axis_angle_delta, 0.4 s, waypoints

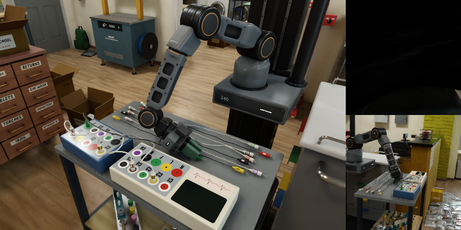R 490 2 865, -13 88 -47, -99 -14 1, 11. Base. Camera 1004 283 1372, -69 -50 -53, -59 81 1

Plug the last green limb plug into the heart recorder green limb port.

position: 2.9 -0.5 10.0; rotation: -0.88 -0.21 0.42 25.0; gripper: 0.7
